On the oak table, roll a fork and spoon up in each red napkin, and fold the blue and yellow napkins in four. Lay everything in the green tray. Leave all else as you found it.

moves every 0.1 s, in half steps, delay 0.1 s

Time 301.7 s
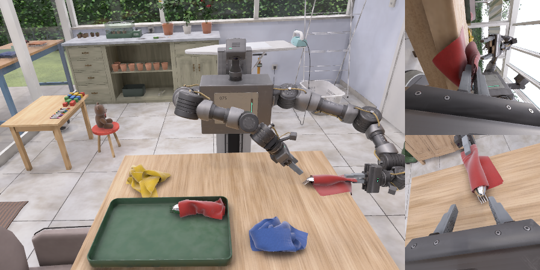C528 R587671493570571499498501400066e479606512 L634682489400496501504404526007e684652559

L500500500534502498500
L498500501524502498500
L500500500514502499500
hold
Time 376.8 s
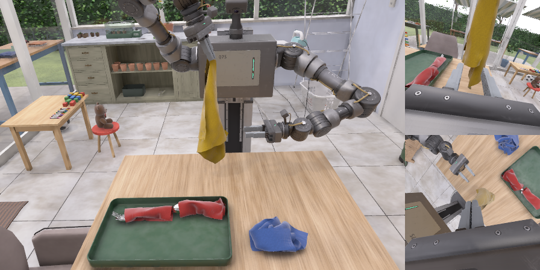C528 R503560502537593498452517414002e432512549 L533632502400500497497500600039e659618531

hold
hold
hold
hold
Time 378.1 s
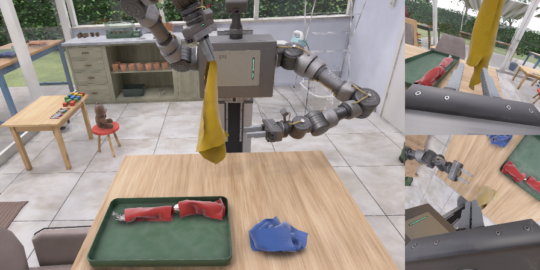C528 R503560499537593498434524429002e435512548 L533632501401500485485500599036e660620534

R500500487508526501500 L501500494500486500497
R499500486508526501500 L499500493500486500500
R497500487510526500500 L499500493500486500500
R499500486510526500500e514496499 L499500493500486500500
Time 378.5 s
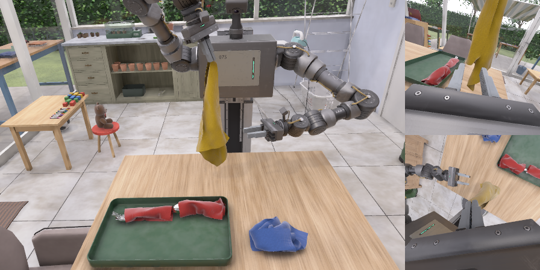C528 R503560496535594497423527443002e438511548 L533632499403500476476500597033e660622535

R500500487510524500500e517490504 L501498494500486500500
R498498488508522501500 L501498494500488500500
R498498491507520502500 L499498496500490500497
R499500493506516501500 L499500496500492500497
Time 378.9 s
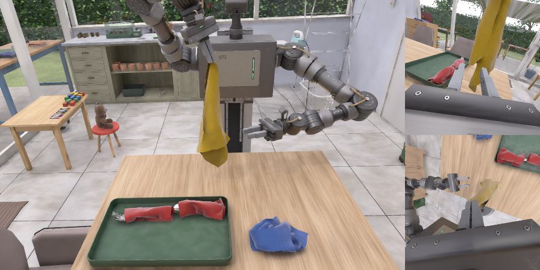C528 R503560494535594498414531459002e441510548 L533632498406500467467500594033e660624536

R499502493504512499500 L497502497500494500500
hold
hold
hold
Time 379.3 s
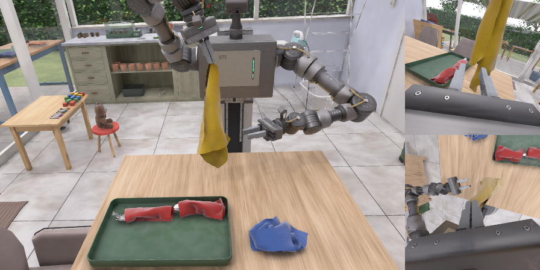C528 R502560492534594498411532467002e442510547 L533633497407500463463500593030e659626537

hold
hold
hold
hold
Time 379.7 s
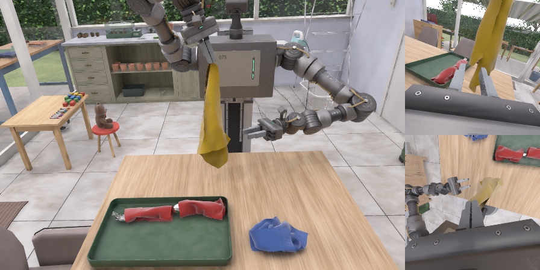C528 R502560492534594498411532467002e442510547 L533632497407500463463500593030e659626537

hold
hold
hold
hold
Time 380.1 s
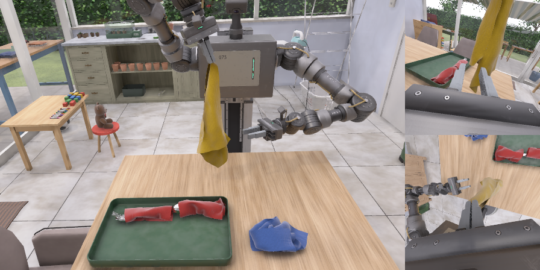C528 R502560492534594498411532467002e442510547 L533632497407500463463500593030e659626537

hold
hold
hold
hold
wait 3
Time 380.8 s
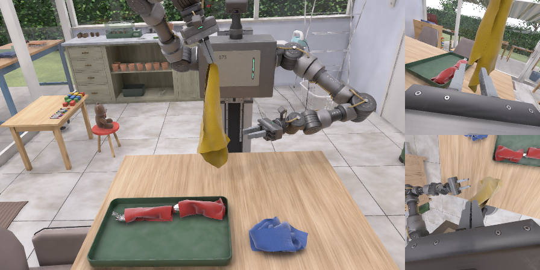C528 R502560492534594498411532467002e442510547 L533632497407500463463500593030e659626537

hold
L496500498500504500500
L489500496500510500500
L482500494500514500500
L476502494500518500500
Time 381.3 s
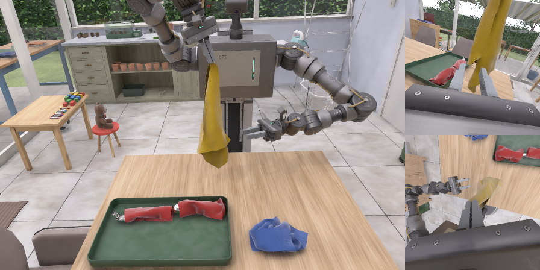C528 R503560492534594498411532467002e442510547 L532632497406500467467500594030e658625536

L474502493500522500500
L472502492500524500500
L472502492500524500500
L472502492499524498500
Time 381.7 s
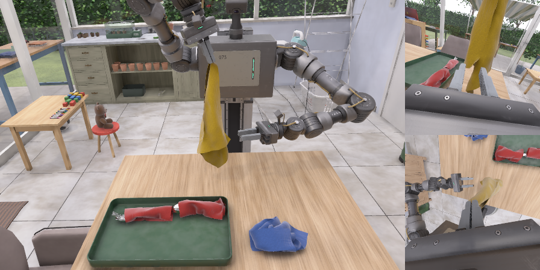C528 R502560492534594498411532467002e442510547 L527633495402499481481500598030e655623530

L475502492500522500500
L479502494500518500500
L483502496500514500500
L487500497500510500500
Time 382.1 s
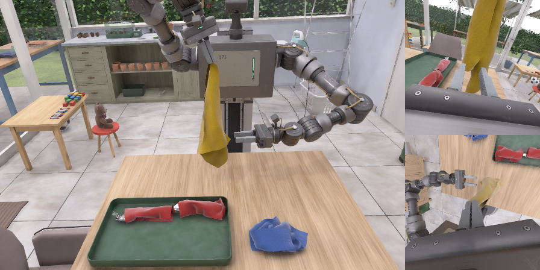C528 R502560492534594498411532467002e442510547 L522633494400499495495500600030e649621525

hold
hold
hold
L494500499e495492494
L490500500e491494492
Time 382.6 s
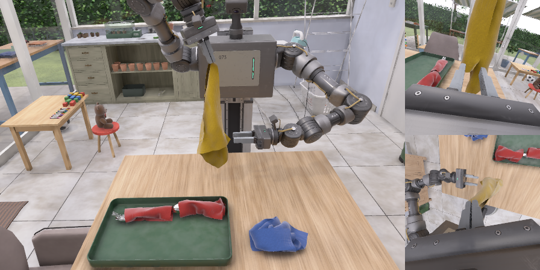C528 R502560492534594498411532467002e442510547 L521633493400499499499500600030e647621523

L483500501
L478500502
L477500504
L477500504
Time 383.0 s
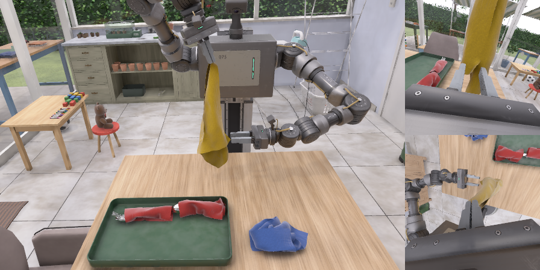C528 R502560492534594498411532467002e441510547 L518633493400499498498500600030e645621522

L478500502
L480500501
L486500501
L490500503500500500497
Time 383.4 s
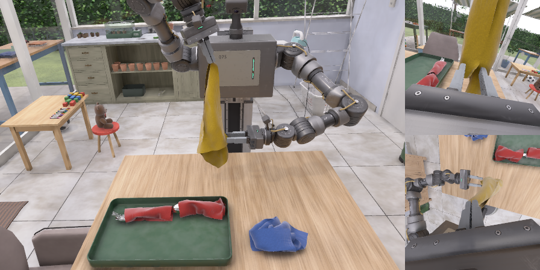C528 R502560492534594498411532467002e441510547 L514633494400499498498500600030e641622520

L494500502
hold
hold
hold
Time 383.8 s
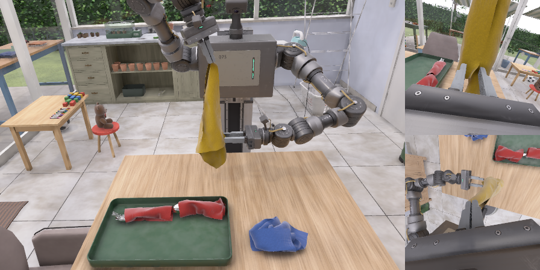C528 R502560492534594498411532467002e441510547 L512633494400499498498500600027e640622520

hold
hold
hold
hold
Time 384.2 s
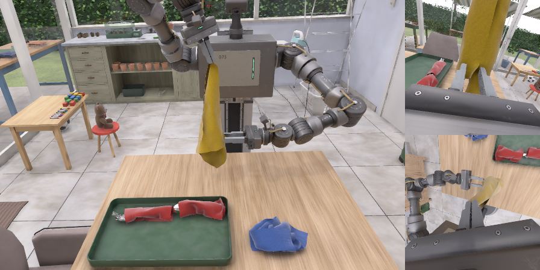C528 R502560492534594498411532467002e441510547 L512633494400499498498500600027e640622520

hold
L500500500500500500494
L497500500
L493500498500500500494
L493500498500500500494
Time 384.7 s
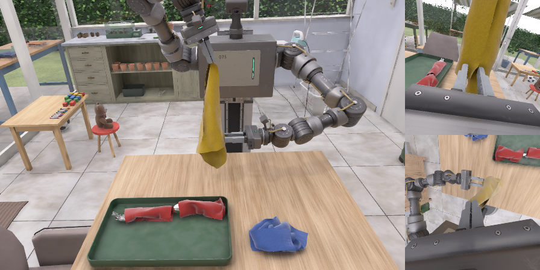C528 R502560492534594498411532467002e441510547 L512634494400499498498500600021e640622520

L493500498
L495500497
L496500498499500498494
L497500500
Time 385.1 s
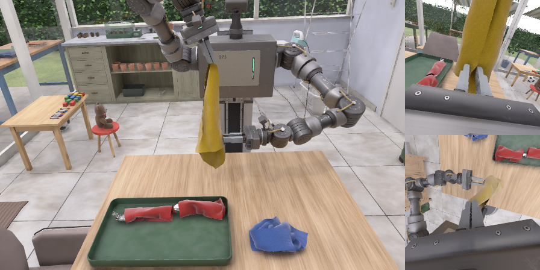C528 R502560492534594498411532467002e441510547 L511634493400499498498500600009e639622519

L498500501500500500497
hold
L500500500500500500497
hold
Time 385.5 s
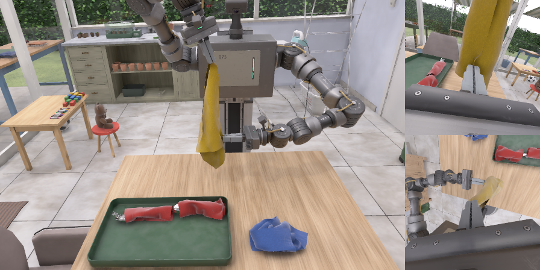C528 R502560492534594498411532467002e441510547 L511634493400500498498500600002e639622519

hold
L498500501500500500504
hold
hold
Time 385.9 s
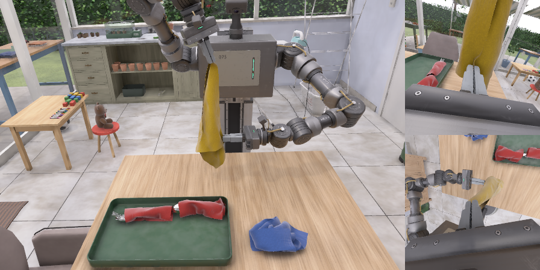C528 R502560492534594498411532467002e441510547 L511634493400500498498500600002e639622519

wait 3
L507498499
L514496499
L524494498
L531494500
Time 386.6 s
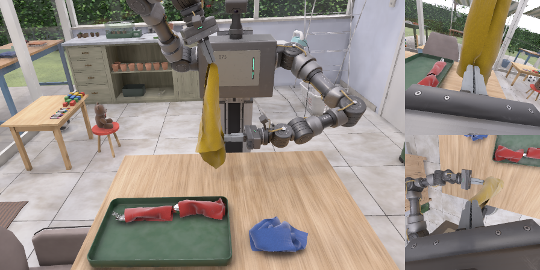C528 R502560492534594498411532467002e441510547 L512633493400500498498500600002e640622519

L536492499
L537492501
L533492499
L530494499
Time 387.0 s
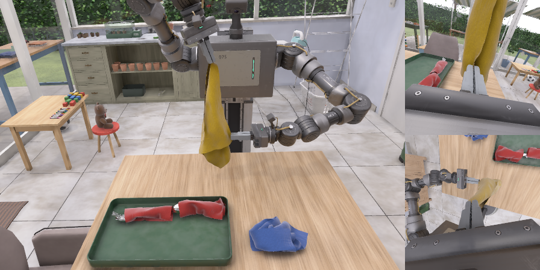C528 R502560492534594498411532467002e441510547 L519632493400500498498500600002e645620522

L523494499
L516496500
L507498499
hold
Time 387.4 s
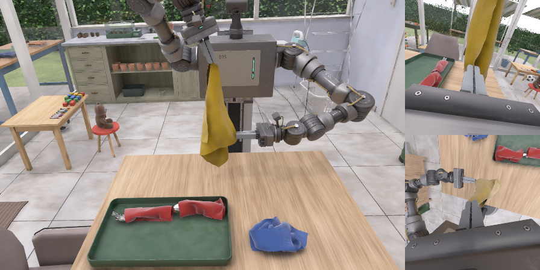C528 R503560492534594498411532467002e441510547 L523631493400500498498500600002e649618524

L500500500
hold
hold
hold
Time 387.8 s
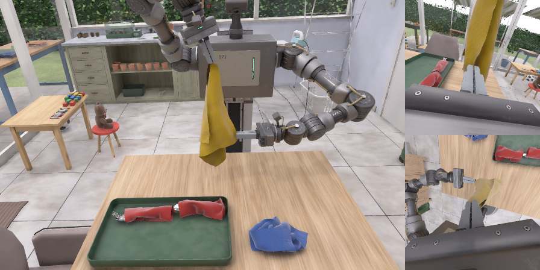C528 R502560492534594498411532467002e441510547 L524631493400500498498500600002e649618524

hold
hold
hold
hold
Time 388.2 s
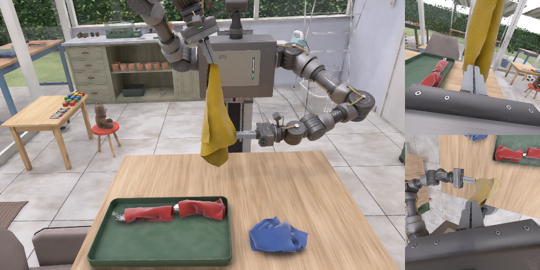C528 R502560492534594498411532467002e441510547 L524631493400500498498500600002e649618524

hold
R494500499500496500500 L506496498500500497500
R490500498497492500500 L515490496499500493500
R487500497494490499500 L522484492500502487500
